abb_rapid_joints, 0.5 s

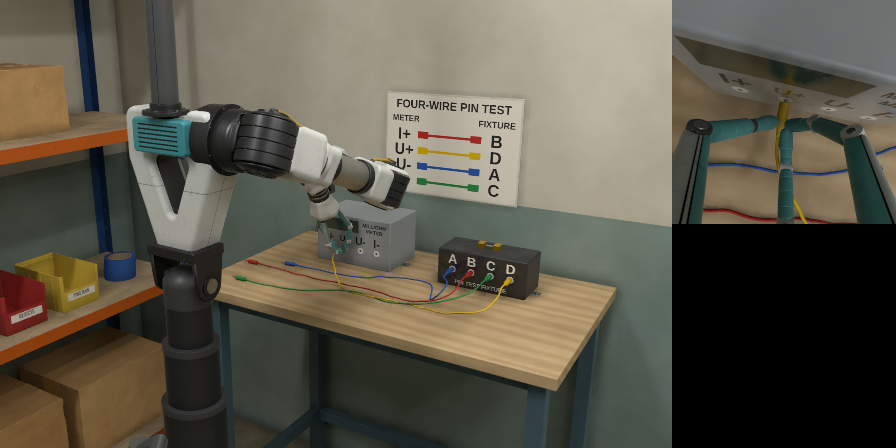R joints 67 13 -77 72 -138 78 -14, 679 44 54, 45 -4 -89, -27 -96 -10, 4, tips 0 -14 198, 5 4 199, -3 4 196. Torso joints 462. Base. Camera -990 -990 716, 81 51 -28, 53 -85 0
MoveAbsJ [67.5,12.9,-76.6,72.5,-137.9,78.1,-13.7], vmax, fine, tool0;
g_MoveTo 4.0;
Set_thumb [0.0,-13.9,197.7];
Set_index [4.6,4.0,198.7];
Set_middle [-2.6,4.5,196.1];
Set_torso [461.8];
Set_base [0.0,0.0,0.0];

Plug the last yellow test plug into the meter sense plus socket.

MoveAbsJ [67.8,12.1,-76.2,69.4,-137.9,76.7,-15.3], vmax, fine, tool0;
g_MoveTo 40.3;
Set_thumb [0.0,12.1,187.4];
Set_index [-30.8,-19.5,174.8];
Set_middle [26.7,-15.8,178.1];
Set_base [0.2,0.0,0.0];
